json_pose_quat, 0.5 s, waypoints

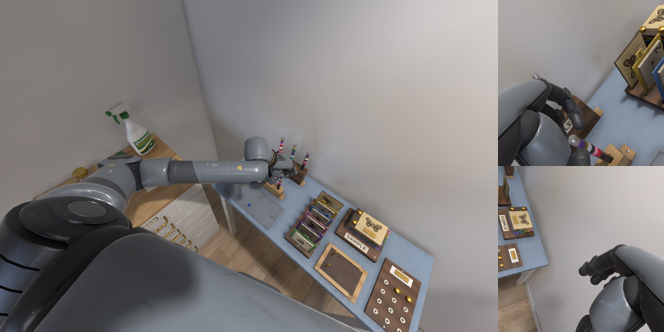R 255 -681 1361, -26 -12 -96, 93 24 -28, 96, tips 17 -13 122, 29 106 123, 6 107 125, -18 107 121. L 515 53 985, 1 0 -100, -76 65 0, 11, tips 17 -27 107, 26 -66 109, 6 -44 75, -13 -40 66. Base. Head 22 53. Camera 120 27 1558, 56 22 -80, 37 -93 0
{"right": {"position": [0.255, -0.681, 1.361], "rotation": [0.067, -0.605, -0.784, 0.126], "gripper": 0.096, "thumb": [0.017, -0.013, 0.122], "index": [0.029, 0.106, 0.123], "middle": [0.006, 0.107, 0.125], "ring": [-0.018, 0.107, 0.121]}, "left": {"position": [0.515, 0.053, 0.985], "rotation": [0.005, -0.416, 0.910, 0.000], "gripper": 0.011, "thumb": [0.017, -0.027, 0.107], "index": [0.026, -0.066, 0.109], "middle": [0.006, -0.044, 0.075], "ring": [-0.013, -0.040, 0.066]}, "base": [0.000, 0.000, 0.000], "head": [0.381, 0.923]}

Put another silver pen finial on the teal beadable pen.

{"right": {"position": [0.253, -0.681, 1.362], "rotation": [0.066, -0.605, -0.784, 0.126], "index": [0.029, 0.106, 0.124]}, "left": {"position": [0.436, 0.046, 0.905], "rotation": [0.004, -0.415, 0.910, 0.000]}, "head": [0.380, 0.922]}
